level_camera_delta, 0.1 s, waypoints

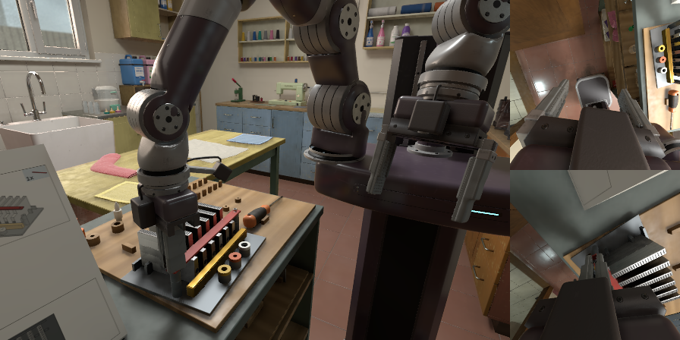R -126 278 370, 0 100 0, -67 0 74, 8. L 206 151 332, -22 96 -19, -64 0 77, 94. Base. Camera 365, 0 33 94, 100 -1 0

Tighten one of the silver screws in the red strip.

R501500501500557500492 L500500501500500499500 B501500500
